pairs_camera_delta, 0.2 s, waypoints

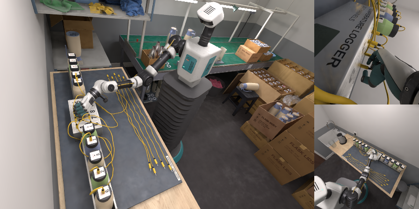R -477 44 904, -92 39 -9, 35 68 -65, 10, tips 18 29 107, 18 64 107, 6 43 73, -10 40 63, -21 39 58. Base. Camera 870, 21 -70 -68

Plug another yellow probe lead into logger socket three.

position x=+27 y=-11 z=+4 grip=+2 thumb thumb_x=+0 thumb_y=+0 thumb_z=-1 index index_x=+0 index_y=+3 index_z=+1 middle middle_x=+0 middle_y=+1 middle_z=+1 ring ring_x=+0 ring_y=+0 ring_z=+2 little little_x=+0 little_y=+0 little_z=+1 | base forward=+0 left=+0 turn_left=+0.0
